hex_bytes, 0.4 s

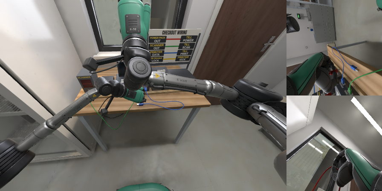R -45 27 386, -7 10 99, -2 -99 10, 0, tips 18 38 107, 20 51 109, 7 45 64, -10 43 56, -22 42 51. L -20 366 383, 15 65 75, -94 -14 31, 1, tips 18 -34 107, 18 -56 109, 6 -43 67, -10 -41 60, -21 -40 54. Base. Head -6 34. Camera 1282, 1 68 73, 100 -1 0

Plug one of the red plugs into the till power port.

7F4800804800800800FFF8008008008008008008008008008008008008008008008058037F47FE7F6816FEB800800800800800800800800800800800800800800800800800800800800
